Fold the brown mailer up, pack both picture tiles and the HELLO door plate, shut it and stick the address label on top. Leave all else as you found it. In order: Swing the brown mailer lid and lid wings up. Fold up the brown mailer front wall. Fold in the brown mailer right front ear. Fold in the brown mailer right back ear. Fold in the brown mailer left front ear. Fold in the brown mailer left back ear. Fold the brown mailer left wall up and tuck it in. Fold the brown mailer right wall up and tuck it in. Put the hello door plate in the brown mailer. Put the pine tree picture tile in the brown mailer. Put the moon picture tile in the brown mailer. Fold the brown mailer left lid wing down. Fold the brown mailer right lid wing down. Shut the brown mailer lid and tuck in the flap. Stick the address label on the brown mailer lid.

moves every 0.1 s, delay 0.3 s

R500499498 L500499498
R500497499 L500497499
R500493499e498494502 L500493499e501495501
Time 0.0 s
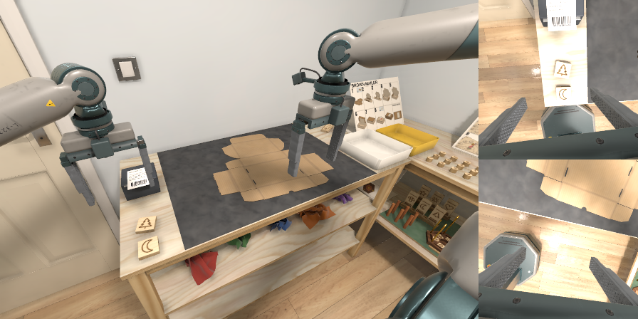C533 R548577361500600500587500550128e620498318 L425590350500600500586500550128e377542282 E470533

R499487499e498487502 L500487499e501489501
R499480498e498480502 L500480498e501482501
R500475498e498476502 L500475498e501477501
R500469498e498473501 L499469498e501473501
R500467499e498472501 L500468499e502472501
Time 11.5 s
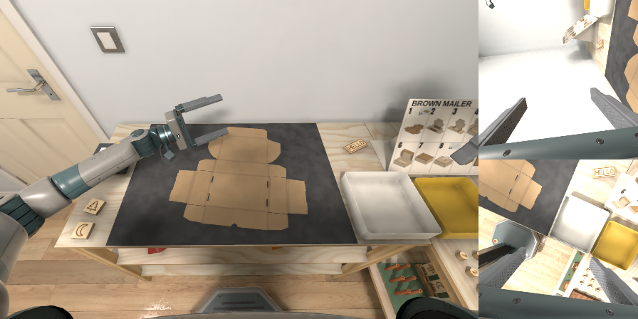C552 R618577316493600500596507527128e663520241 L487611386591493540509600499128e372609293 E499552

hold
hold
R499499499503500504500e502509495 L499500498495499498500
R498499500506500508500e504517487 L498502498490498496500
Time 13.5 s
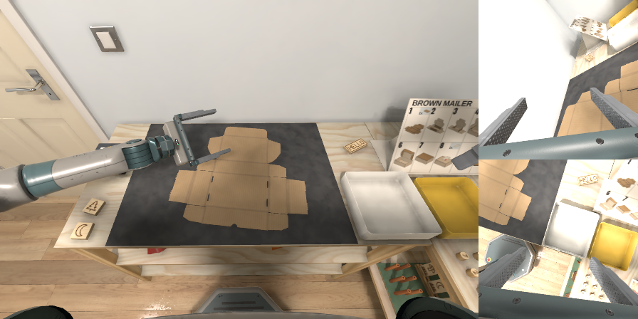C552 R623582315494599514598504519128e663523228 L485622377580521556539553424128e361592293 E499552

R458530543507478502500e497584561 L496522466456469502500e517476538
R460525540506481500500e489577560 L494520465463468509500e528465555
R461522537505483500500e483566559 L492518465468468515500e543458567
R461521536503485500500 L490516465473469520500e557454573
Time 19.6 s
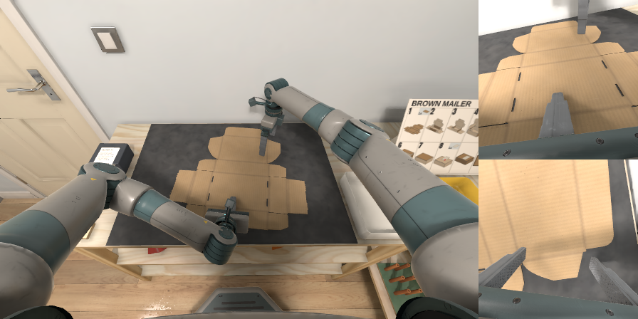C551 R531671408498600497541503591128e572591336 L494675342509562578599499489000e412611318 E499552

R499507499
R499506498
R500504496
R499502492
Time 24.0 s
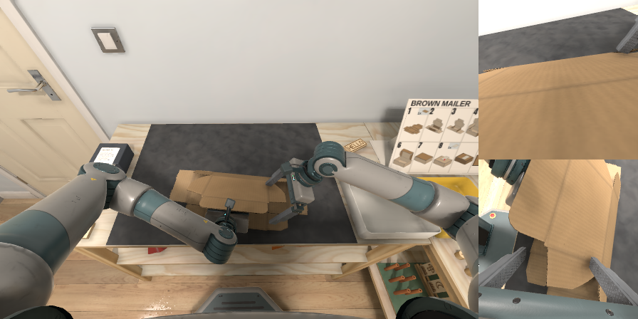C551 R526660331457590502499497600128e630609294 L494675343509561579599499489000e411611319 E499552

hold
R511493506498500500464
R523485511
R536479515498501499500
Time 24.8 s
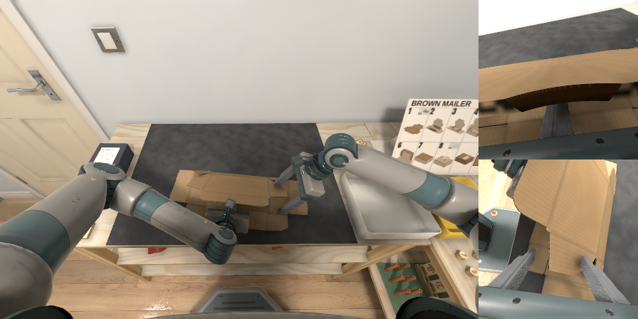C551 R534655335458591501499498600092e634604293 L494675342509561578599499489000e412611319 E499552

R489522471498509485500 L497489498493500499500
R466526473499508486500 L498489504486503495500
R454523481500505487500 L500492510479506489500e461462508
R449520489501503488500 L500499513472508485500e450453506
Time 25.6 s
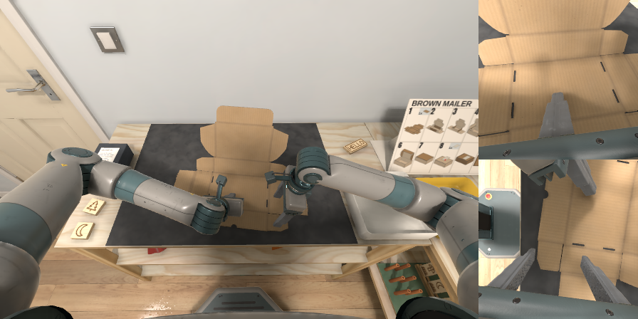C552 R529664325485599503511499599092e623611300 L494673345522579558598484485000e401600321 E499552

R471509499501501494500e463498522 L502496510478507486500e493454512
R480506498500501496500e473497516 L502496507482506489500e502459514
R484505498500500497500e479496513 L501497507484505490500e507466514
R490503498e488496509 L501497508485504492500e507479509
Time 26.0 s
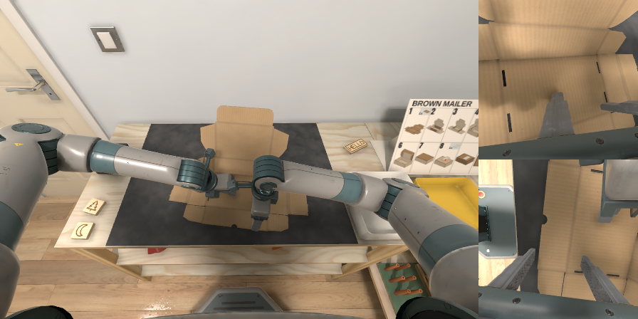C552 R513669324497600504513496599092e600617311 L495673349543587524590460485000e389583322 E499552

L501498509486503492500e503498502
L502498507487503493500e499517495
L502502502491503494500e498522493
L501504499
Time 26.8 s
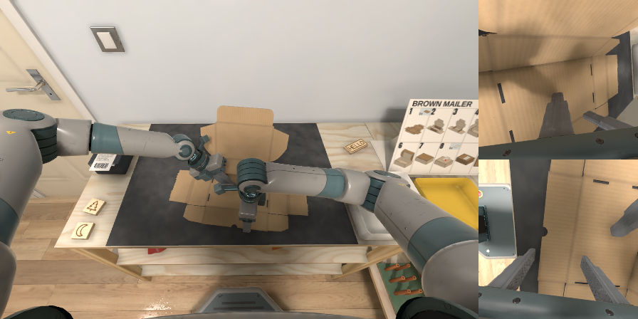C552 R508671324501600504513496599092e591616316 L495673353559581495580441492000e389576325 E499552

L501511499
L500514499
L500515499
hold
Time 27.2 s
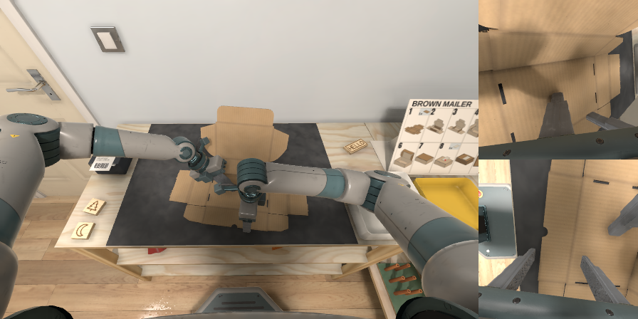C552 R508671324501600504513495599092e591616316 L495676354559580495580441492000e390578325 E499552

hold
hold
hold
R501500501
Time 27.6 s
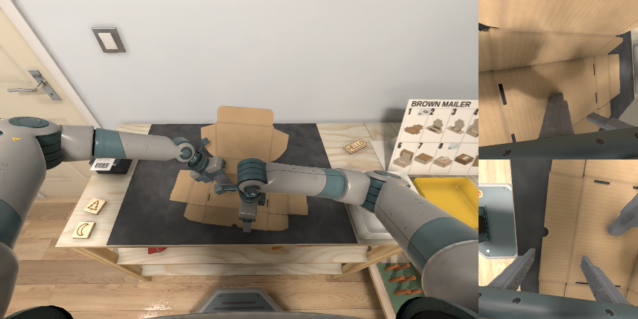C551 R508671325501600505513495599092e591616317 L495676354560580495579440492000e389580325 E499552

R502500501
hold
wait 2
R501507500500502500500
R502514500500503500500
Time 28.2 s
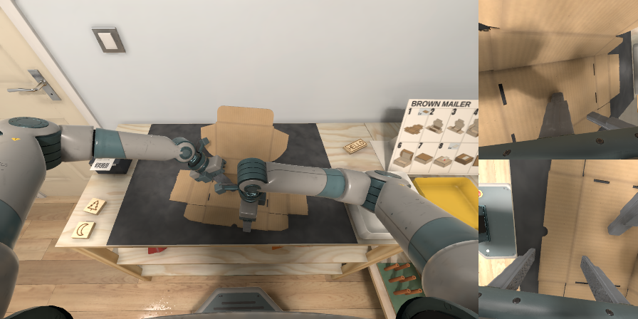C551 R508672325501600505513495599092e591616317 L495676354560580494579440492000e389580325 E499552

R502516499
R502512501
R501508501
R501506501
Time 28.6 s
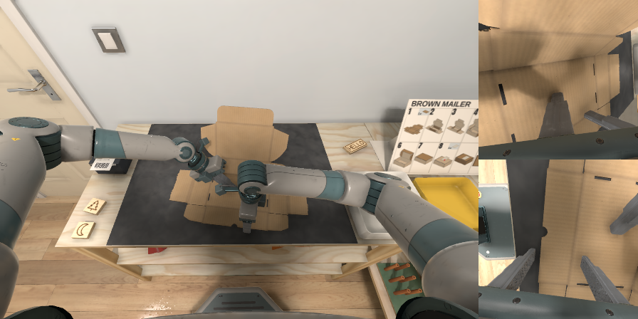C551 R508675325501600504515496599092e592617316 L495676354560580494579440492000e389580325 E499552

R501503503
R501502506
R501502508
R502502511
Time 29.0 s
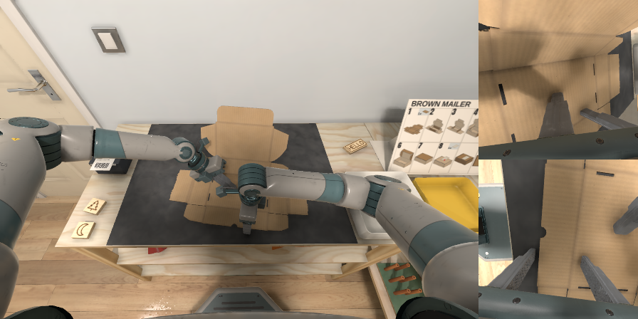C551 R508677325501600504515496599092e592618315 L495676354560580494579440492000e389580325 E499552

R502501512
R502501512
hold
hold
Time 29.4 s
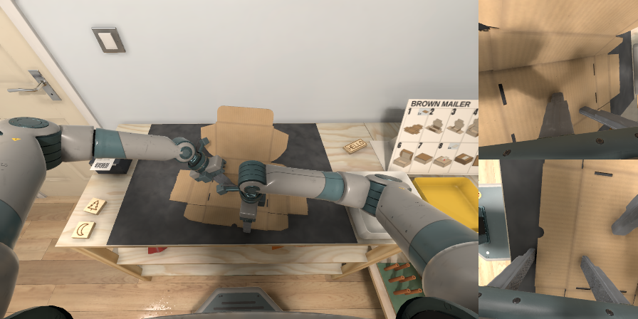C551 R509677327500600503515497599093e592618316 L495676355560580495579440492000e389580325 E499552

hold
R501501507503501504500
R501500508503501508500
R501499508503501511500
R501499507503501511500
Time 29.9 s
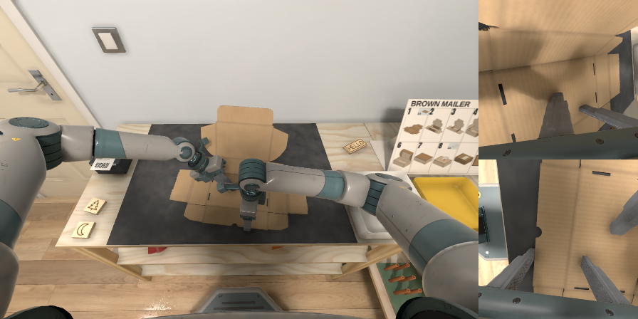C551 R509677328501600503515497599093e592617316 L495676355560580495579440492000e389580325 E499552

R501499506503500512500
R501498506503500512500
R501498506503500512500 L501514496499500502500
R500499506503501512500
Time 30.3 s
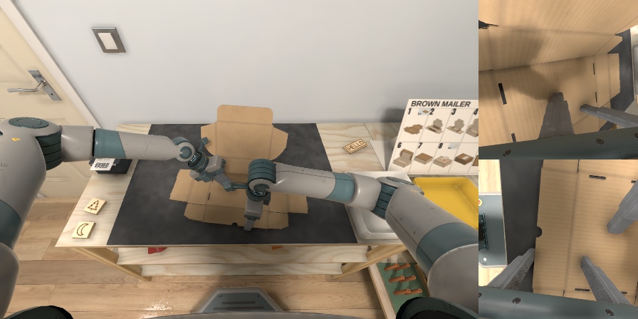C551 R509677328490599504515498599093e599617313 L495676355560580495579440492000e389580325 E499552

R501499506503501513500
R501499505503500512500
R500498506503497509500
R499498506504495505500
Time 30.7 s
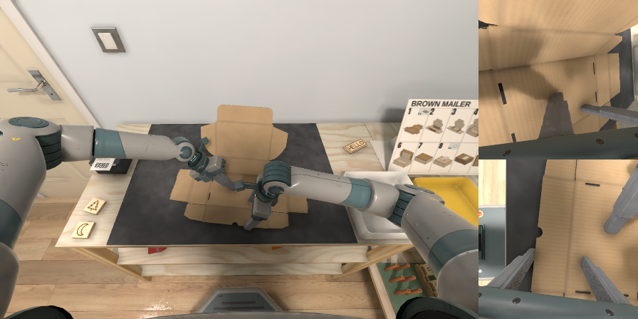C551 R509677329476597506514498599093e608618307 L495676355560580495579440492000e389580325 E499552

R498495505506494502500
R498491505508495499500
R500485506510498497500
R501479508511502496500
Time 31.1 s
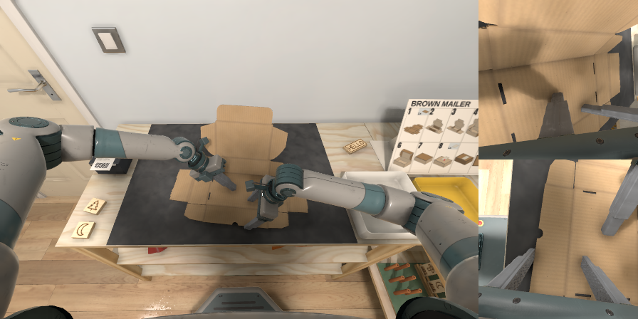C551 R508676329464593507511497599093e614617302 L495676355560580495580440492000e389580325 E499552

R502472514510503496500
R502469521506503498500
R503472533501502502500
R504480543497502507500
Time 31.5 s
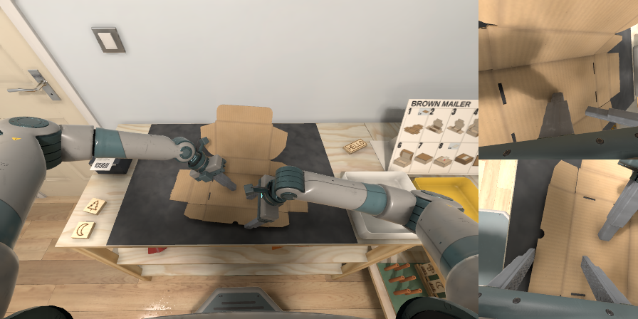C551 R508672329466593514507488599093e614617303 L495676355560580495579440493000e389580325 E499552

R506493550495503509500
R507506550495503508500
R506514543497503506500
R505516534499502503500
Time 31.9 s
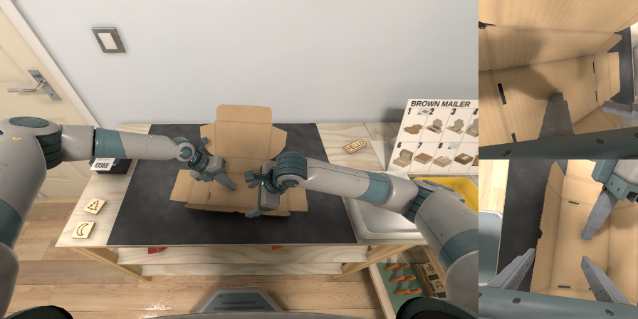C551 R509663337466593515509487599093e614612308 L495676356560580496579440492000e389580325 E499552

R502506513
R500493492501501499500
R499480477500502496500
R499475472498503494500
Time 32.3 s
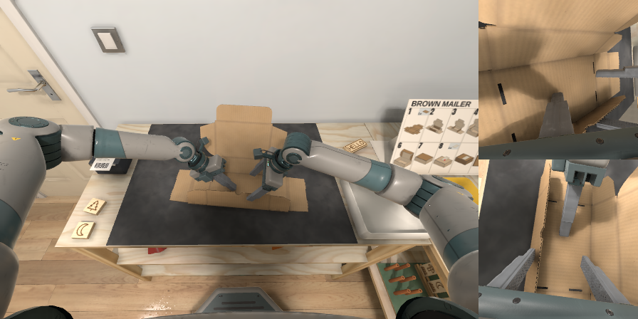C551 R510666352458590510513495599092e615609308 L495676355560580495579440493000e389580325 E499552

R501476476494508494500
R503480483490514494500
R505484488489516496500
R505488492490514497500
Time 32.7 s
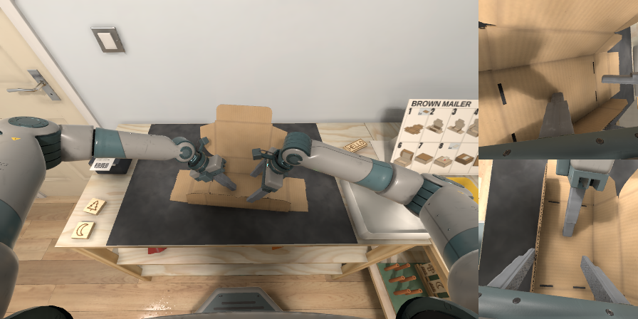C551 R510661346462592510515495599092e615608309 L495676355560580495579440493000e389580325 E499552

R503493495493508498500
hold
R500499499
hold
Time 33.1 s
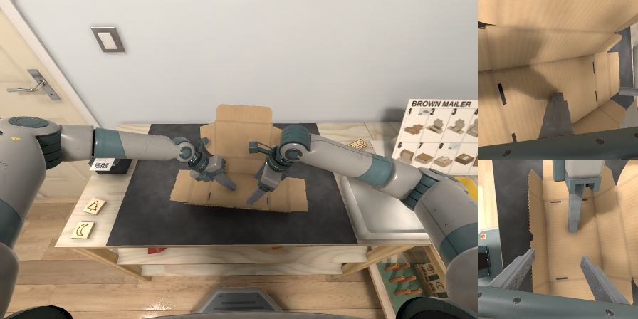C551 R512655341468595505532505595092e613607312 L495676355560580495579440492000e389580325 E499552

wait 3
R500500499
hold
hold
R506501494498510499460 L501512498499500502500
R513502488495520498460 L502511500499499502500
R521502482493530497460 L502511501
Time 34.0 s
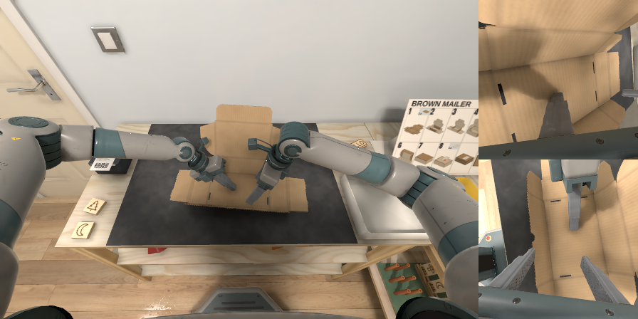C551 R512655340469595503534508594092e612607313 L495676355560580495579440492000e389580325 E499552

R525502479492535497460
R527503477491538497460
R527503476490539497478
R527503476490539496500
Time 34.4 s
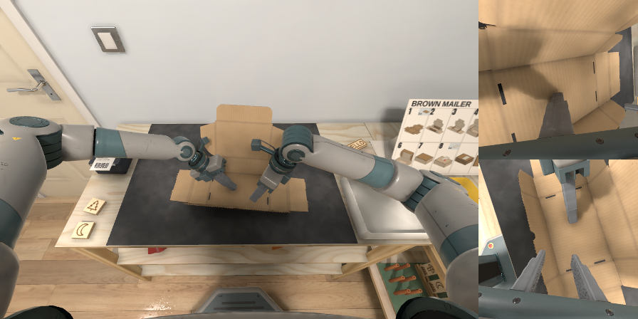C551 R516655337472596504552511585052e614609310 L495676355560580495580440493000e390580325 E499552

R527503476490539496500
R527503475490539496500
R526506476490538496500
R523517479492532496500e511510479
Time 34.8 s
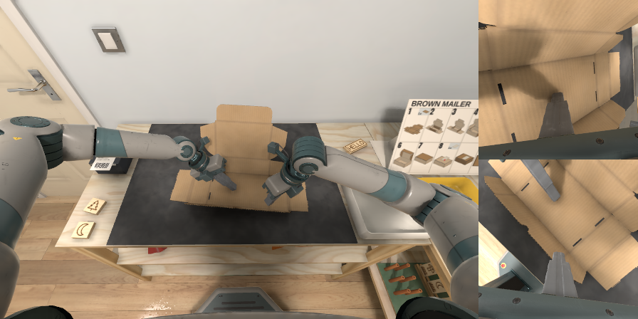C551 R525656329478597506585516550000e618612303 L495676356560580494580440493000e390580325 E499552

R518530486493524497500
R514536503495514500500
R511534522495507503500
R506526538495502507500
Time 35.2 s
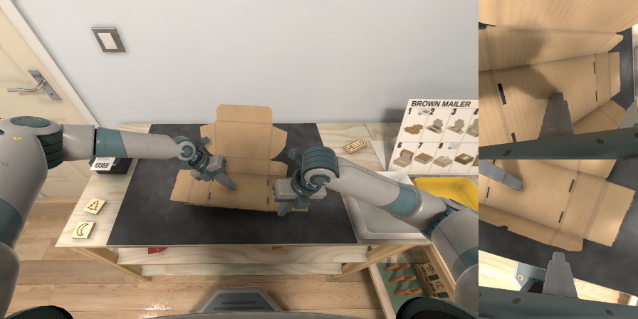C551 R534658320485599503599515505000e622616296 L495676356560580494580440494000e390580325 E499552

R498519546494501509500
R485513548492501511500
R472509544491501512500
R459506528490501514500
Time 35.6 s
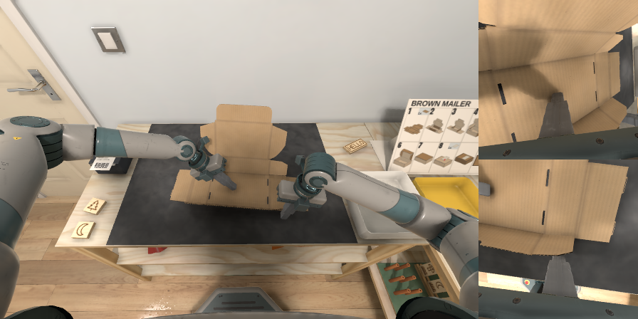C551 R538670325482598498598517491000e625617291 L495676356560580495580440494000e390580326 E499552

R451504512491502514500
R455501495492503513500
R465497487495502510500
R480482489500502505500
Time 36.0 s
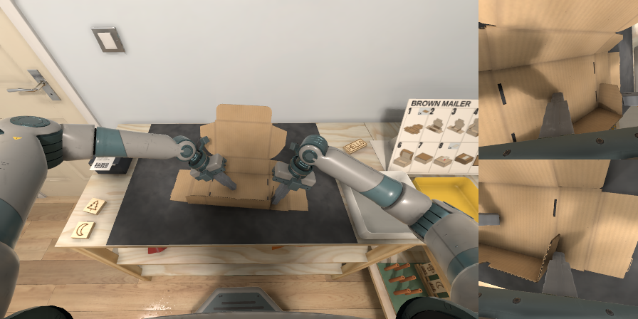C551 R530674340469594487595530487000e617619297 L495676356560580495580440494000e390580325 E499552

R493465498506501502500
R508452510510500501500
R522452521511500501500
R538466534510500502500
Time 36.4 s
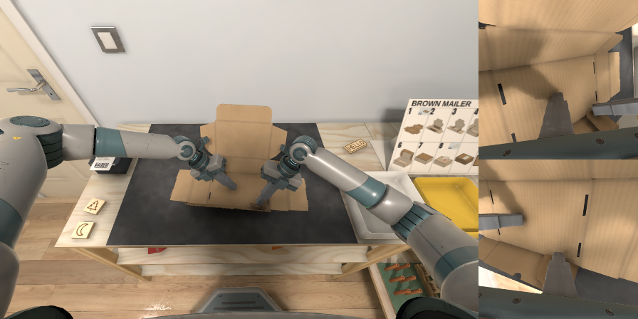C551 R517672337457588481590540483000e611623297 L495676356560580495580440494000e390580325 E499552

R550483543508500503500
R558496548507500504500
R560500550507500504500
R557503552507501503500
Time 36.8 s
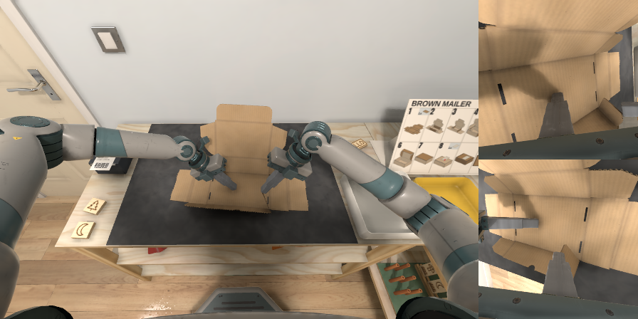C551 R523656344456590493589543488000e618616299 L495676356560580495580440494000e390580325 E499552

R550507554506501503500
R535515557
R516523557503500501500
R491527548
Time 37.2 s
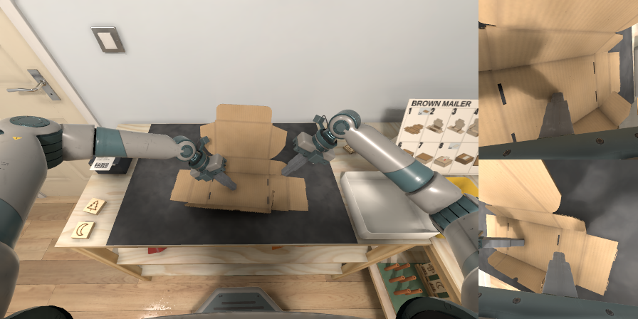C551 R543656361452588500587548491000e627610296 L495676356560580495580440494000e390580325 E499552

R474528532
R471525504503501499500
R478521478505501498500
R483517459507501499500
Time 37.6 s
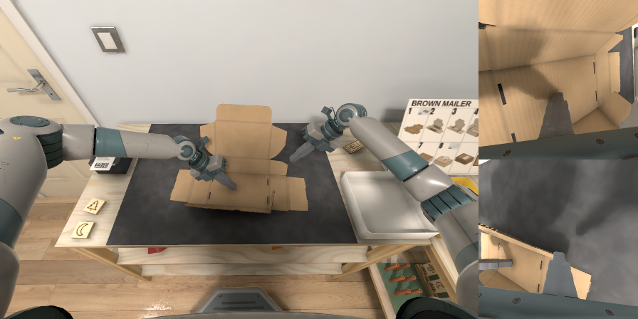C551 R551662381449586503586551493000e622610302 L495676356560580495580440494000e390580325 E499552

R482514453508500499500
R474512456508500500500
R464510464509500499500
R455507480510500499500
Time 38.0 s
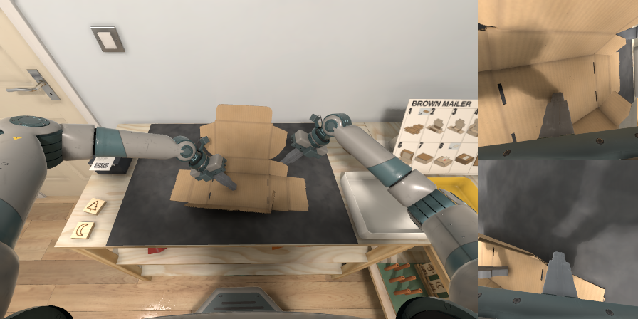C551 R543670377451587508587550495000e620615299 L495676355560580495580440494000e390580325 E499552

R451504496511499499500
R458501512510499500500
R466500516 L501509499
R474499501496500500500 L501500499
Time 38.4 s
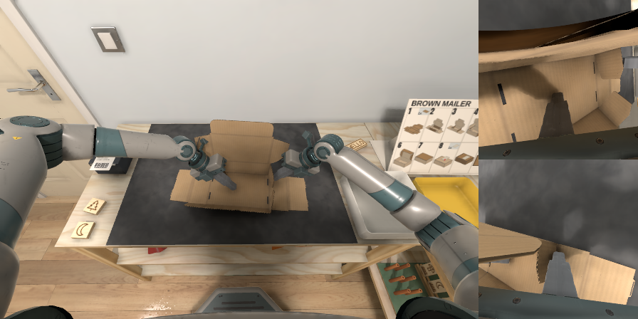C551 R531674364452586518587549500000e621622290 L495676356560580495580440494000e390580325 E499552

R476499479487501499500 L501489499
R477499464482501499500e483500515 L498475498501500503500e497475506
R479500461481500499500 L493461496501500505500e495462507
R486501472487500500500 L483450493501500509500e491449506
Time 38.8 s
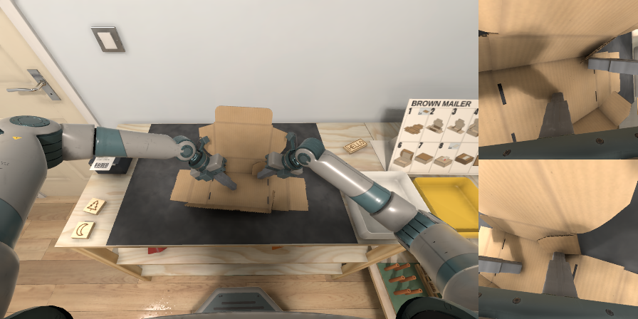C551 R519674367452585523587548504000e612626293 L495676356560580495580440494000e390579325 E499552

R493504486493500500500 L475448489501500512500e489444503
R498507495 L465459479501500515500e485447498
R500508499 L457475467501500516500e485457494
R501509499 L452492457501500517500e484469491
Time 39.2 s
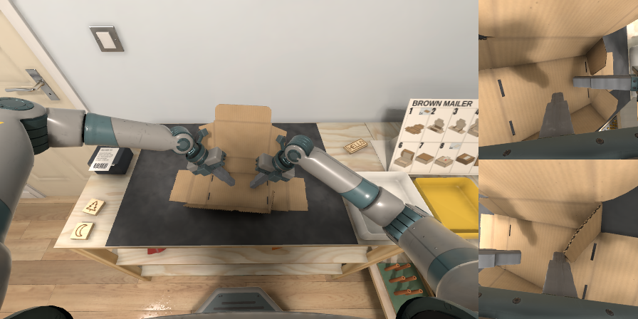C552 R511674355453588506588547494000e607626296 L493665354555583496583445493000e388567326 E499552

R500511499 L450501452501500517500e484477490
R501512499 L449506451501500517500
L451508452500500516500e481498487
L457507458500500515500e483509488
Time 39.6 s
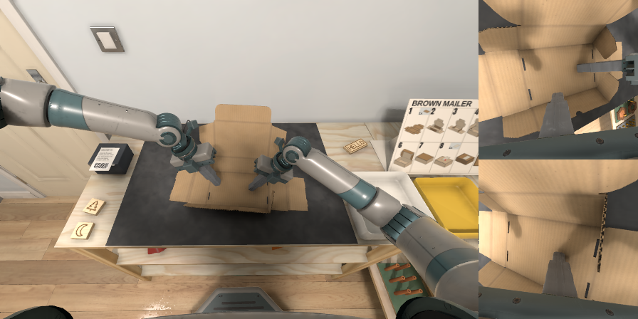C552 R511676354453588504588547493000e606627296 L479654345539592498592461493000e381551325 E499552

L465506466500501512500
L478503480500501508500
L490502491
hold
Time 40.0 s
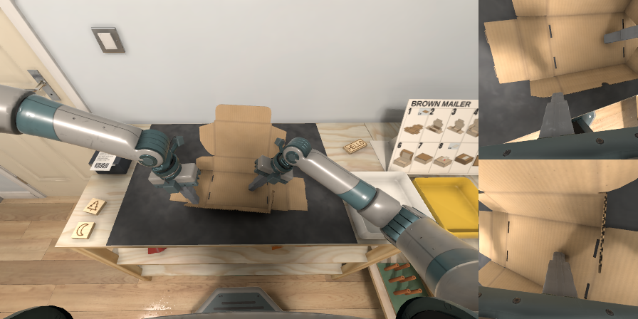C551 R511677355452588504588548493000e606627297 L462656329521598499598479493000e375549320 E499552

L500500499
hold
L500501499
L500513497
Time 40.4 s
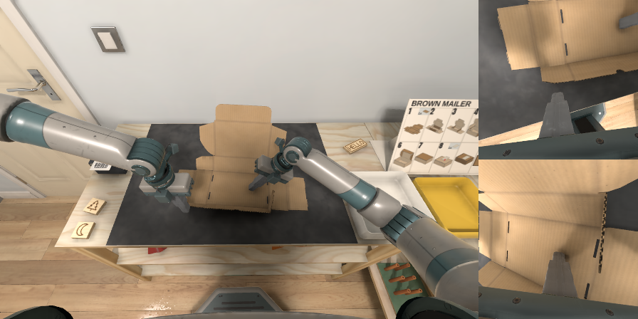C551 R511676355452588504588548493000e606627297 L457657324514599499599486492000e373550319 E499552

L500526497499499500500
L499533504
L498532516498499498500e502525499
L500526529496500496500e501523498
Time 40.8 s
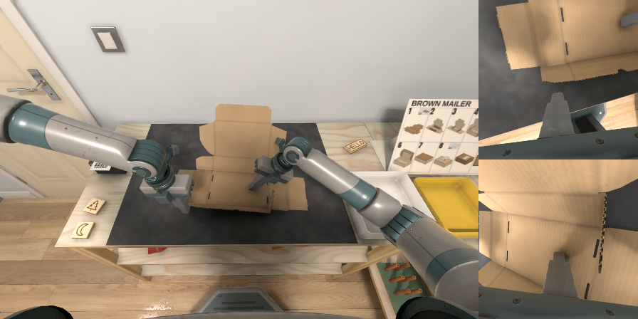C551 R511676355452588504588548493000e606627297 L457659323514599499599486492000e373551319 E499552

L504518538494500494500
L511512543493499493500
L519509542493499492500
L530508535492499491500
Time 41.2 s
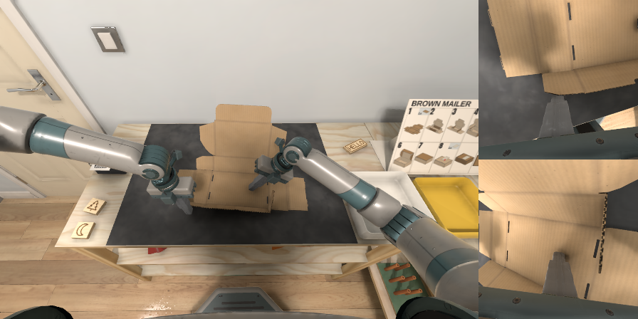C551 R511676355452588504588548493000e606627297 L457670329517598495598483493000e374559319 E499552

L538506524490499490500
R500510499 L545506509489498489500
L545502495490497489500e520522508
L537500485492497491500
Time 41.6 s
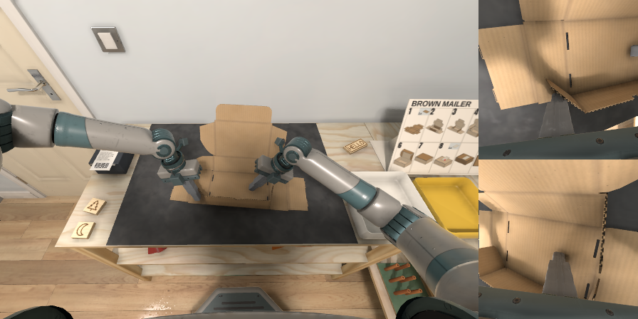C551 R511676355453588504588548493000e606627297 L464673343527595485596473496000e379563322 E499552

L527497481495498493500
L514481488500499496500
L505464499505500497500
L493452514509500498500
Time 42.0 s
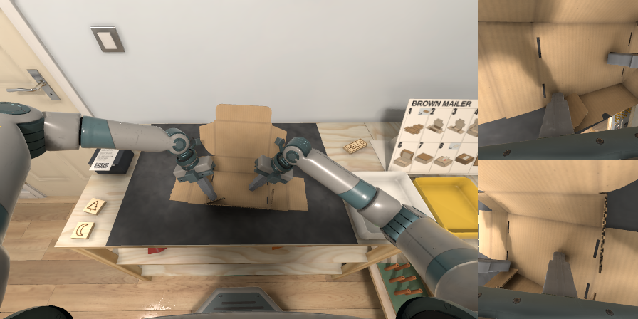C551 R511676355452588504588548493000e606627296 L478674341538589475592462503000e386571325 E499552

L483452527511500498500e476467490
L469466541510500497500e475479486
L458482552508500496500e477494484
L450496558506500495500e479506483
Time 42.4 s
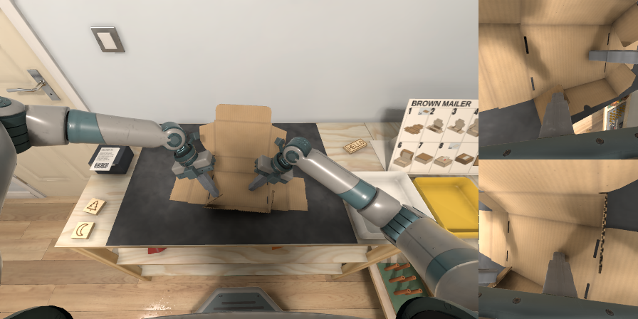C551 R511676355452588504588548493000e606627297 L479662342541589481591458501000e382566324 E499552

L449500560506499495500e485510487
L453503561506499496500e494513493
L461507562506499496500e504517500
L476515562e523522514
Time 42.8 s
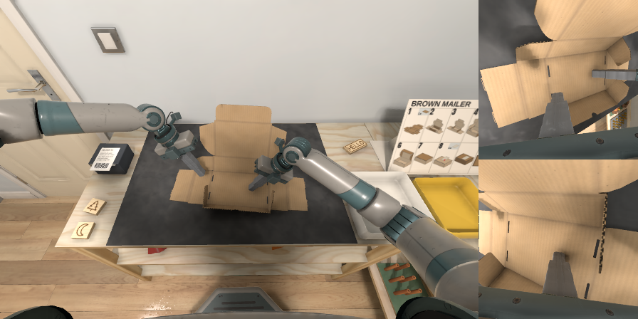C551 R511677355452588504588548493000e606627297 L464656360546588490589454496000e374562319 E499552

L493524559503500499500e538527522
L517527546e547526526
L531528528e543523521
L530524499503499501500e518513508
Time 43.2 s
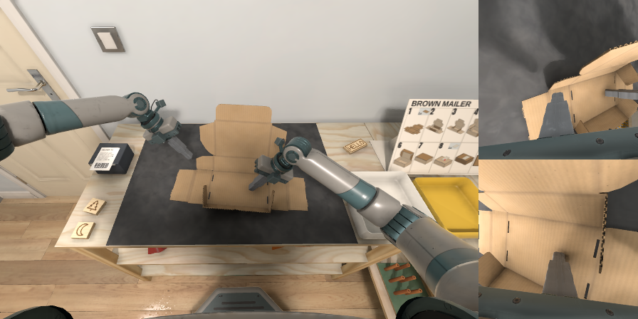C551 R511676355453588504588547493000e606627297 L451658382550586495586450494000e374567318 E499552

L519522475505499501500e491506493
L510517458507499500500e472498483
L509514451508500499500
L518511451509500499500
